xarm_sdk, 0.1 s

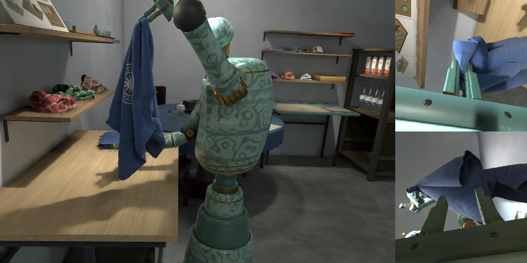R 454 24 1036, 1 78 62, 0 62 -78, 45. L 371 142 1490, 77 0 -64, -64 -1 -77, 7. Base. Camera 210 1304 1397, -5 -96 -26, -100 4 5
right.set_servo_cartesian([453.9, 24.0, 1036.4, -51.6, 0.2, -0.3])
right.set_gripper_position(350)
left.set_servo_cartesian([370.8, 141.7, 1490.1, -130.1, -0.5, -89.6])
left.set_gripper_position(54)
base.move(0.0, 0.0, 0.0)

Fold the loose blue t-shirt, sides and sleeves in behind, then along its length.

right.set_servo_cartesian([454.0, 24.0, 1036.5, -51.7, 0.3, -0.3])
left.set_servo_cartesian([370.8, 141.8, 1490.5, -130.0, -0.5, -89.6])
left.set_gripper_position(43)
